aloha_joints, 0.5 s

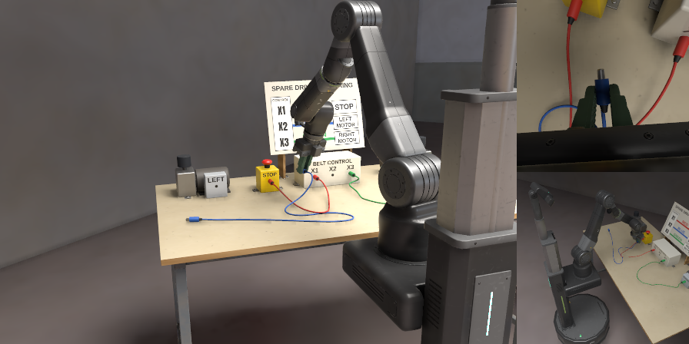R joints -13 37 90 8 32 -17, 609 74 113, 33 15 -93, 40 -92 -1, 15. Torso joints 453. Base. Camera -822 598 509, 94 -24 -26, -25 -97 -3
[-0.219, 0.648, 1.569, 0.142, 0.563, -0.300, 0.14, 0.453, 0.000, 0.000, 0.000]

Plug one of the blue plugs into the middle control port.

[-0.013, 0.698, 1.546, 0.056, 0.530, -0.123, 0.00, 0.453, 0.000, 0.000, 0.000]
